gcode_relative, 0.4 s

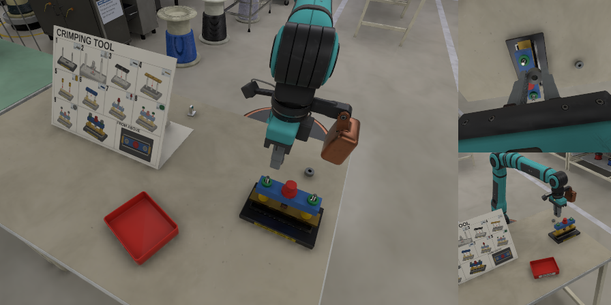R 718 145 167, 0 0 -100, -100 -8 0, 23. Base. Camera 1091 219 564, -61 -31 -73, -47 88 3

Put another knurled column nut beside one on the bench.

G91 G1 X-34.5 Y10.6 Z-9.0 A0.0 B0.0 C-36.9 S0.0
